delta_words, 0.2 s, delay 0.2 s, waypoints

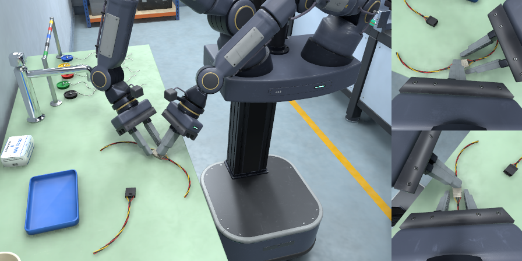R -113 622 759, 53 74 -42, -61 0 -79, 34. L -88 617 741, -55 76 -35, -53 0 85, 0. Camera 641, 0 60 80, 100 0 0

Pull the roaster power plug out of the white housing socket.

R right 0 tipaway 0 close 34 L right 4 down 20 away 2 tipaway 1 tipright 1
